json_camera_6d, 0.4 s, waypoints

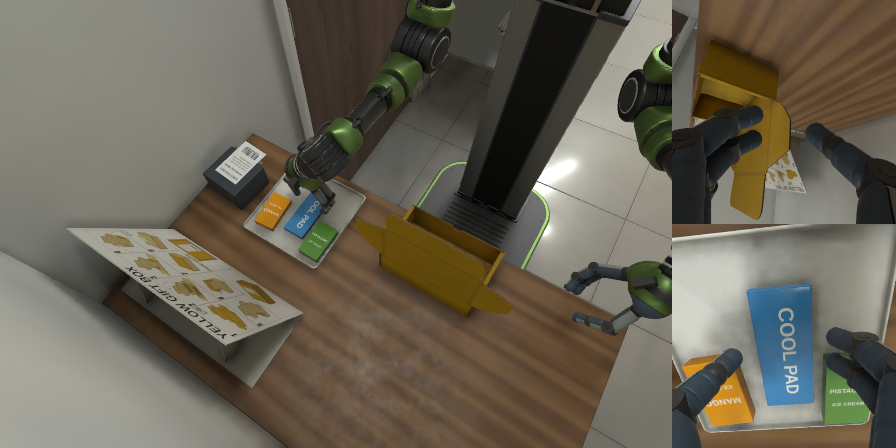R -62 -63 1089, 9 46 89, 83 46 -32, 69, tips 0 -44 145, 12 43 147, -12 43 146. L 427 137 768, -58 31 75, -11 89 -45, 35, tips 0 27 145, 12 -25 146, -12 -26 147. Base. Camera 979, -9 -46 -88
{"right": {"position": [-0.062, -0.063, 1.089], "rotation": [0.549, -0.763, 0.340, 0.831, 0.458, -0.315], "gripper": 0.069, "thumb": [0.000, -0.044, 0.145], "index": [0.012, 0.043, 0.147], "middle": [-0.012, 0.043, 0.146]}, "left": {"position": [0.427, 0.137, 0.768], "rotation": [0.806, 0.346, 0.481, -0.111, 0.885, -0.452], "gripper": 0.035, "thumb": [0.000, 0.027, 0.145], "index": [0.012, -0.025, 0.146], "middle": [-0.012, -0.026, 0.147]}, "base": [0.000, 0.000, 0.000]}

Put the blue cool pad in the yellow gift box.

{"right": {"position": [-0.059, -0.050, 1.114], "rotation": [0.548, -0.764, 0.341, 0.832, 0.457, -0.314], "gripper": 0.070, "thumb": [0.000, -0.044, 0.145], "index": [0.012, 0.042, 0.147], "middle": [-0.012, 0.042, 0.147]}, "left": {"position": [0.427, 0.137, 0.768], "rotation": [0.806, 0.346, 0.481, -0.111, 0.885, -0.451], "gripper": 0.035, "thumb": [0.000, 0.027, 0.145], "index": [0.012, -0.025, 0.146], "middle": [-0.012, -0.026, 0.147]}, "base": [0.000, 0.000, 0.000]}
